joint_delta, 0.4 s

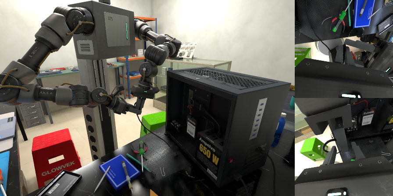R joints -14 51 -32 128 -17 -18 31, 343 -172 988, 52 69 -50, 80 -59 1, 48. L joints 68 -14 -94 79 -72 -11 143, 349 -167 987, -18 -25 -95, -57 -76 31, 7. Torso joints 926. Base. Camera 730 -763 1321, -45 82 -36, 88 47 -2

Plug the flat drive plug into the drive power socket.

R502500500501499499502452 L499500500500500499499493
